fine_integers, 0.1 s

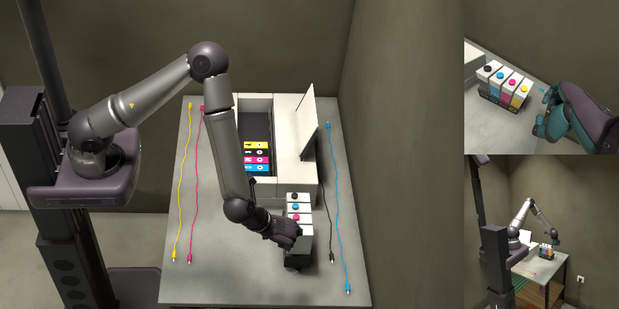R 544 -131 203, 1 18 -98, 100 -3 0, 14, tips 17 27 107, 18 67 107, 6 44 74, -10 40 66, -21 39 60. Base. Camera 403 -985 1448, 1 69 -73, 100 -1 0
54388,-13128,20311,-21624,-20986,-1924,1379,1703,2669,10668,1752,6725,10722,621,4371,7424,-1005,4031,6630,-2142,3902,5964,0,0,0

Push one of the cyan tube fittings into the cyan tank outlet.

54401,-13134,17940,-21624,-20986,-1931,1408,1690,2663,10668,1750,6734,10724,620,4373,7436,-1010,4038,6646,-2108,3978,5922,0,0,0
